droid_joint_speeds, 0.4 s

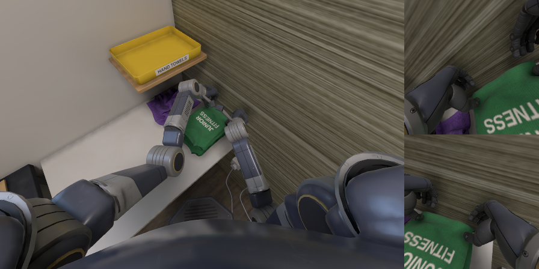R joints -3 1 -9 102 -31 -60 78, 521 -195 910, 45 20 -87, 60 -79 13, 32, tips 15 23 125, 21 70 125, 4 70 125, -12 70 122, -27 72 109. L joints -32 51 21 41 8 -51 -41, 638 -112 906, 13 -6 -99, -64 76 -13, 33, tips 15 -22 124, 21 -70 125, 4 -70 125, -12 -70 122, -27 -73 109. Torso joints 665. Base. Head -6 60. Camera 100 -8 1510, 49 -5 -87, -11 -99 0

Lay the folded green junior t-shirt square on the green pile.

[0.05, 0.13, 0.06, 0.18, 0.41, -0.39, -0.24, 0.67, 0.000, 0.000, 0.000, 0.000, 0.000, 0.000, 0.000, 0.000, 0.000, 0.000, 0.000, 0.000, 0.000, 0.000, 0.000, 0.03, 0.21, -0.11, -0.08, -0.27, -0.35, 0.23, 0.66, 0.000, 0.000, 0.000, 0.000, 0.000, 0.000, 0.000, 0.000, 0.000, 0.000, 0.000, 0.000, 0.000, 0.000, 0.000, 0.000, 0.000, 0.000, 0.000, 0.00, 0.00]
